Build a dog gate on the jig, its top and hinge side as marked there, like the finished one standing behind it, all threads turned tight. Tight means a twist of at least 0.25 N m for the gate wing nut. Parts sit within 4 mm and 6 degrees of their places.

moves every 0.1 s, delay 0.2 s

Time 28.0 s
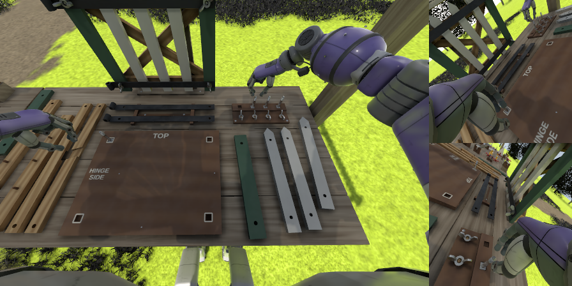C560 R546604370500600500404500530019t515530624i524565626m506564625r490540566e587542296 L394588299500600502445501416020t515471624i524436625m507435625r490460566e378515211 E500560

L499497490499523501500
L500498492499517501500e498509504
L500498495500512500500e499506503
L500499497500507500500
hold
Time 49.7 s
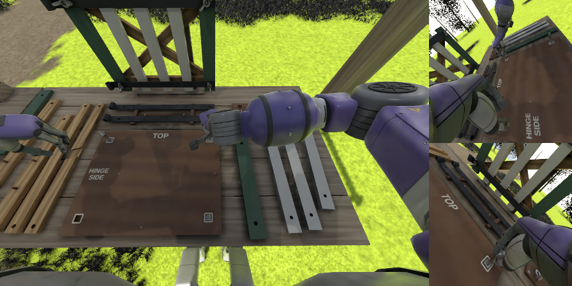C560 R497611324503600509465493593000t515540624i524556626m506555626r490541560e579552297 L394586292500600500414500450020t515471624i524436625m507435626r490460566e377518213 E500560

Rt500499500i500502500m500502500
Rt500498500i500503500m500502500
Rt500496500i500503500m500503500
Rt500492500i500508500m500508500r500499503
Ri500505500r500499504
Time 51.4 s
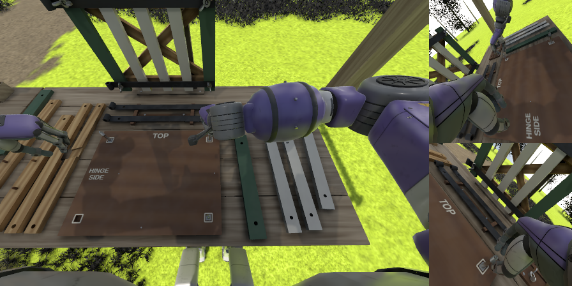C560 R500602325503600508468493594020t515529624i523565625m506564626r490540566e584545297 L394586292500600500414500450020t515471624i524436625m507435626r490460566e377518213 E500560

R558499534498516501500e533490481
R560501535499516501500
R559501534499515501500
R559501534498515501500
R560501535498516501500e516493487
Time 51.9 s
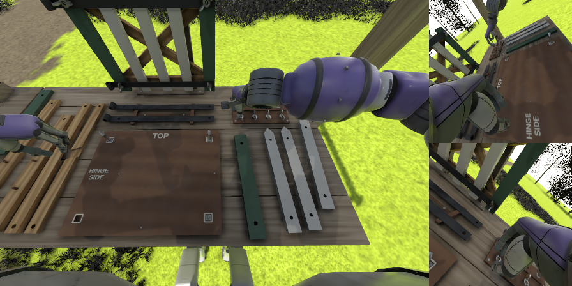C560 R531599344503600504496496600020t515529624i523565625m506564626r490540566e600540287 L394586292500600500414500450020t515471624i524436625m507435625r490460566e377518213 E500560

R559501535499516501500e512493490
R559500534499516500500e508495493
R558499534499516501500e505497495
R551501530500514501500e501499499
R544504525500511501500e499500501
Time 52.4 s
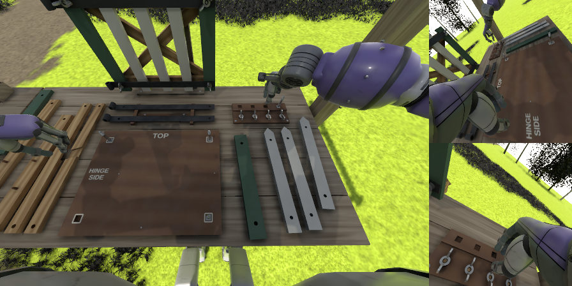C560 R559599360501600500522500598020t515529624i523565625m506564626r490540566e606537282 L394585292500600500414500450020t515471624i524436625m507435626r490460566e377518213 E500560

R530509517500508500500
R515513509
R505512503500502500500
R501506501
hold
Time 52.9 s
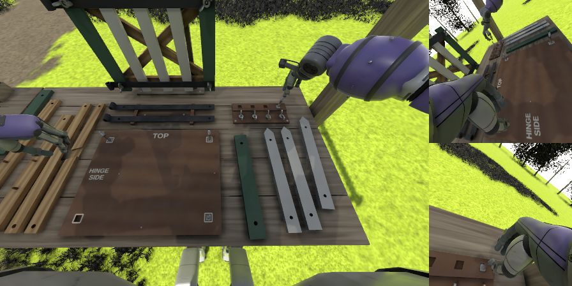C560 R576603370500600499536501593020t515529624i523565625m506564626r490540566e605539283 L394586292500600500414500450020t515471624i524436625m507435626r490460566e377518213 E500560

hold
hold
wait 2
R499509499501500499500
R499517498
R499519498
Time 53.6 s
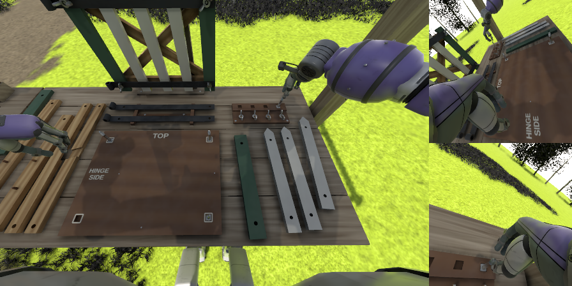C560 R576605370500600500537500593020t515529624i523565625m506564626r490540566e604540283 L394586292500600500414500450020t515471624i524436625m507435626r490460566e377518213 E500560

R500515500
R500509500
hold
R500500500
hold
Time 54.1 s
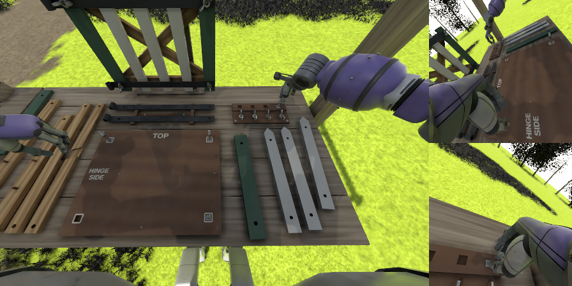C560 R575611369501600500537500593020t515529624i523565625m506564626r490540566e603543283 L394586292500600500414500450020t515471624i524436625m507435626r490460566e377518213 E500560

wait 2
Rt500505500i500495500m500494499
hold
Rt500505500i500495500m500494500
Rt500505500i500495500m500495500
Rt500504500i500495500m500495500
Rt500505500i500495500m500495500
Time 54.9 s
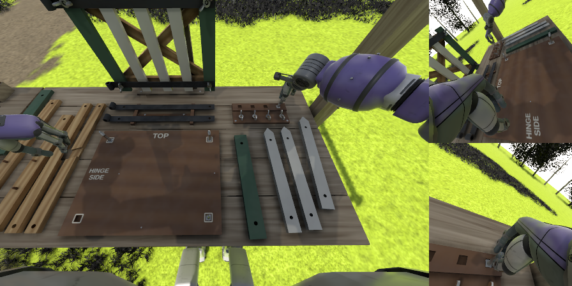C560 R575611369501600500537500593007t515535625i523558626m506557625r490540566e603543283 L394586292500600500414500450020t515471624i524436625m507435626r490460566e377518213 E500560

Rt500501500i500494500m500495500
Rt500503499i500498499m500499499
Rt500507497i499498498m500498498r500500498
Rr500500497
Rt500507498i499497499m500497499r500500497
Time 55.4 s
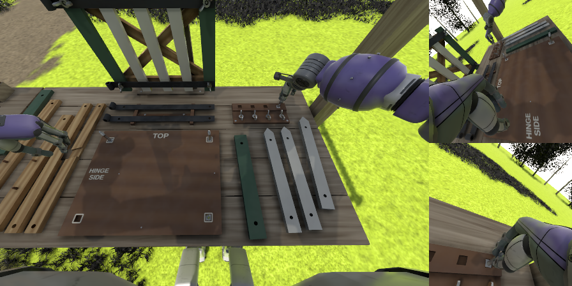C560 R575611369501600500537500593001t515538624i524554625m506554625r490540565e603543283 L394586292500600500414500450020t515471624i524436625m507435626r490460566e377518213 E500560

Rr500500497
Rr500500497
hold
hold
R500491500m499496498r500501499
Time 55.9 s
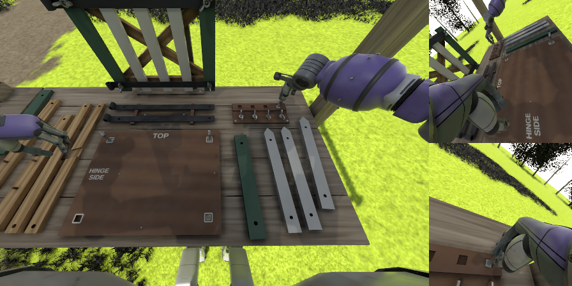C560 R575611369501600500537500593001t515538624i524555625m507554625r490540560e603543283 L394586292500600500414500450020t515471624i524436625m507435626r490460566e377518213 E500560

R500481500
R500470500
R500466500e505484499
R500466499e505483499
R500471498e505486498
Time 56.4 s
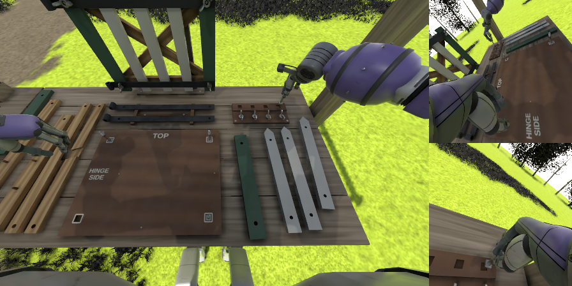C560 R575598369501600501537499593000t515538624i524555625m506553625r490541559e605538283 L394586292500600500414500450020t515471624i524436625m507435626r490460566e377518213 E500560

R501480495
R500487494
R500494496
R500497499
hold
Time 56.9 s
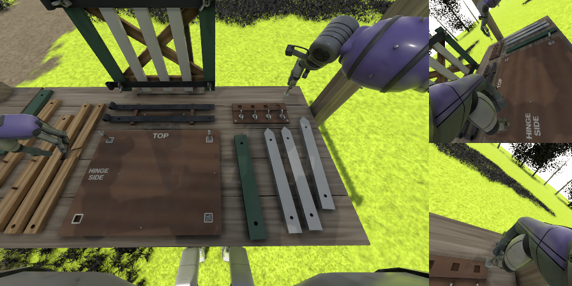C560 R575590367501600500537499593000t515538624i524555625m506553625r490541559e608533281 L394585292500600500414500450020t515471624i524436625m507435626r490460566e377518213 E500560

hold
hold
B500502500
B500505500
B500509500
B500513500
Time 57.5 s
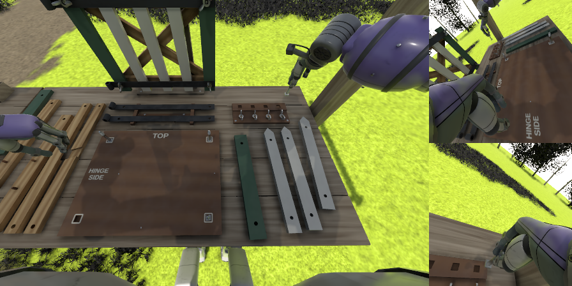C560 R575590367500600500537500593000t515538624i524555625m506553625r490541559e607533281 L394585292500600500414500450020t515471624i524436625m507435626r490460566e376518213 E500560

B500517501
Rm500497499 B500521501
B501524500
B501528500
B500530500
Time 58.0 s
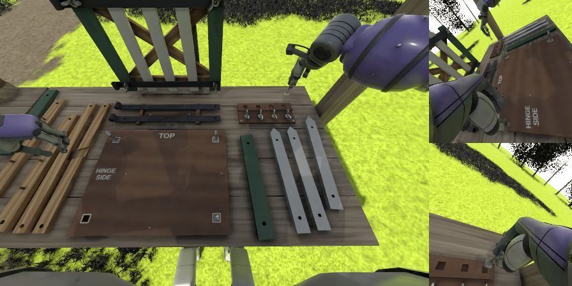C560 R575590367501600500537500593000t515538624i524555625m506553625r490541559e606533281 L394585292500600500414500450020t515471624i524436625m507435626r490460566e375518213 E500560

B500533501
B500535501
B500537501
B500537500
B501539500
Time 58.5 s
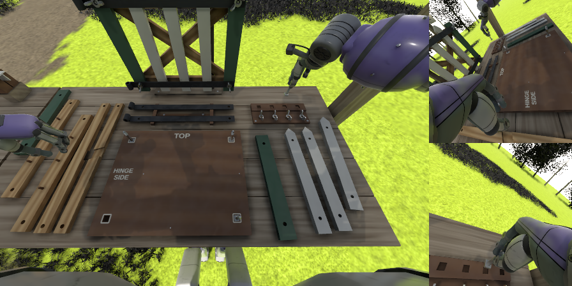C560 R575590367501600500537500593000t515538624i524555625m506553625r490541559e608533281 L394585292500600500414500450020t515471624i524436625m507435626r490460566e377518213 E500560

L500500500 B501540501
B500540501
B500539501
B500538501
B500537501
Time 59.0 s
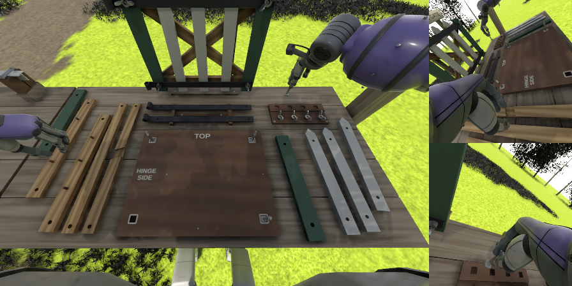C560 R576590367501600500537500593000t515538624i524555625m506553625r490541559e606533281 L394585292500600500414500450020t515471624i524436625m507435625r490460566e375518212 E500560

B500537500
B501535500
B501533501
B500530501
B500527500
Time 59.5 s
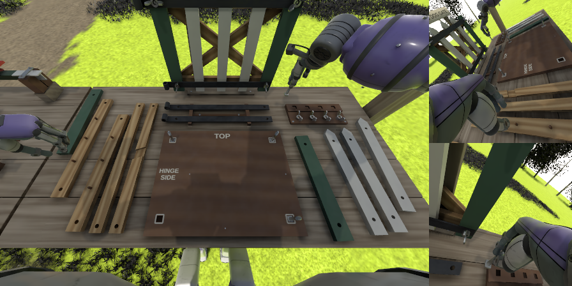C560 R576590367501600500537500593000t515538624i524555625m506553625r490541559e608533281 L394585292500600500414500450020t515471624i524436625m507435625r490460566e377518213 E500560

B500525500
B500522500
B500519501
B500515501
B500510500
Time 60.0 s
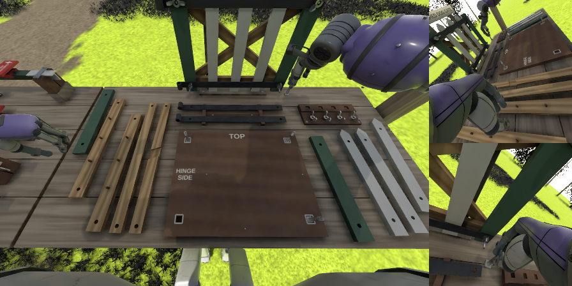C560 R576590367501600500537500593000t515538624i524555625m506553625r490541559e607533281 L394585292500600500414500450020t515471624i524436625m507435626r490460566e376518213 E500560

B500506500
hold
hold
hold
R493500492501494500500
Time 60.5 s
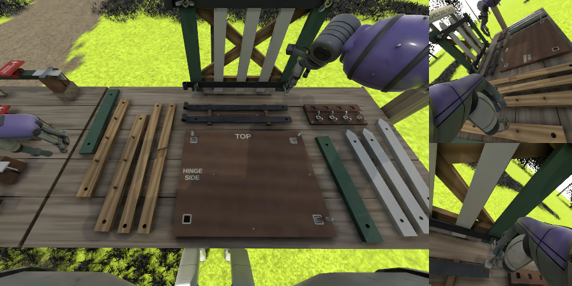C560 R576590367501600500537500593000t515538624i524555625m506553625r490541559e608533281 L394585292500600500414500450020t515471624i524436625m507435626r490460566e377518213 E500560

R486500483501487499500
R478500474502479498500
R473500468502474498500
R470500463503470499500
R468501461503469499500
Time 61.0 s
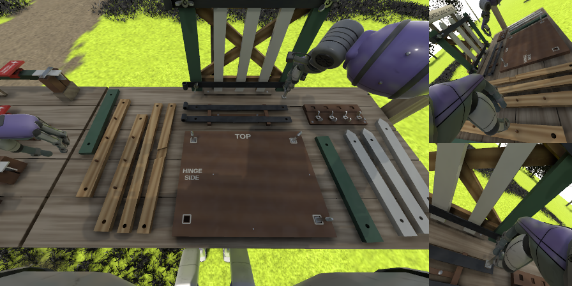C560 R567590358503600503510496599000t515538624i524555625m506553625r490541559e613533274 L394585292500600500414500450020t515471624i524436625m507435626r490460566e377518213 E500560

R467501460503468499500
R467501460503468500500e511496481
R467501460503468501500e509494484
R468500461503468501500
R467500460503468501500
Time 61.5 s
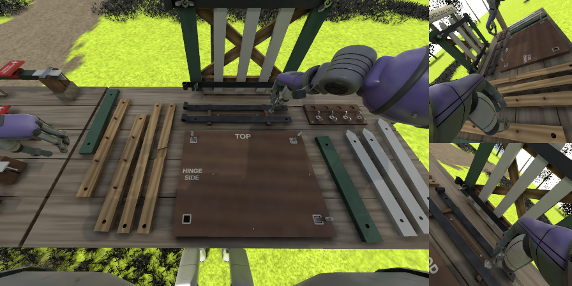C560 R552591339501599510460491591000t515538624i524555625m506553625r490541559e619532264 L394585292500600500414500450020t515471624i524436625m507435626r490460566e377518213 E500560

R468500461503468501500
R467501460503468502500
R468500461503468503500
R467500461502467503500
R467500461502467503500
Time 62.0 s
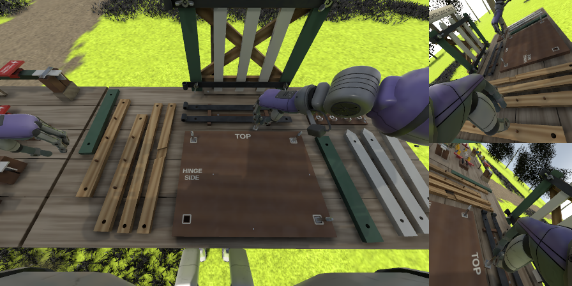C560 R535591318492599515417485554000t515538624i524555625m506553625r490541559e621532260 L394585292500600500414500450020t515471624i524436625m507435626r490460566e377518213 E500560

R467501461502468503500
R468501462501468503500
R468500463501468503500e485504525
R468500463500469504500e482506528
R467501462500469504500
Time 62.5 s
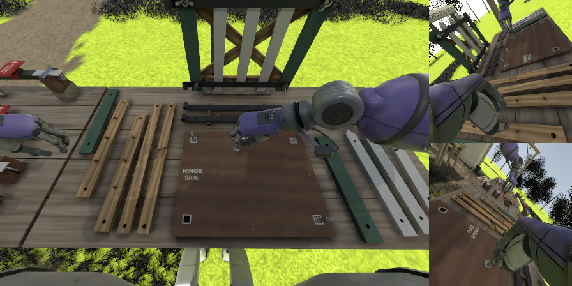C560 R518591298479597509402479498000t515538624i524555625m506553625r490541559e616533269 L394585292500600500414500450020t515471624i524436625m507435626r490460566e377518213 E500560

R467502462500468504500
R467500462500468504500
R468500463499469503500
R467500463499468503500e454514536
R467502463498468503500e448514534
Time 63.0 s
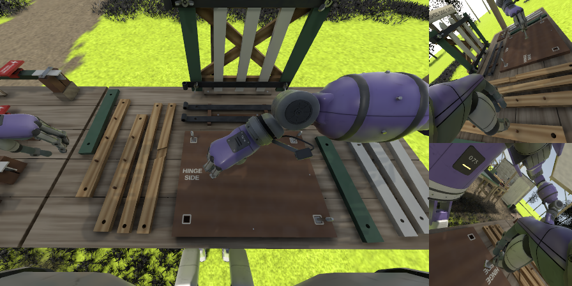C560 R500591277471596495421473445000t515539624i524555625m506553625r490541559e601541286 L394585292500600500414500450020t515471624i524436625m507435626r490460566e377518212 E500560

R467506464498470503500e443518529
R470513467498472503500e443522522
R480524477498481502500e459523510
R489533488499490501500t499506498e476523500
R497530496e491518496
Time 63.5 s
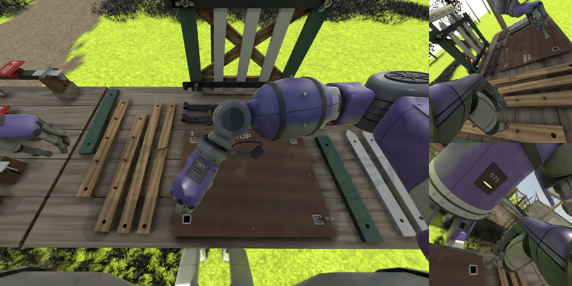C560 R484595258474594477462468413000t515539624i524555625m506553625r490541559e574551299 L394585292500600500414500450020t515471624i524436625m507435626r490460566e377518213 E500560

R500522499500499500500e497512496
R500511500
hold
hold
hold
